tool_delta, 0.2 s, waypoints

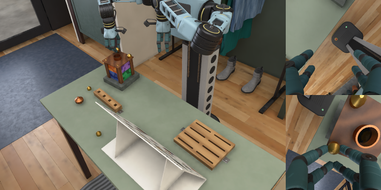R -232 724 1194, 0 100 0, -27 0 -96, 18, tips 18 -16 130, 19 18 131, -19 6 127, -19 -6 127. L 45 644 1061, 0 100 0, 17 0 99, 79, tips 19 48 131, 19 -48 131, -19 -48 131, -19 48 131. Base. Camera 895, -6 67 74, 100 10 0

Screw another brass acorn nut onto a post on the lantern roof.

R501500504500500501485t500512495i500481492m500492496r500508496 L500500500500499499499t500500500i500500500m500499500r500501500 B500499500
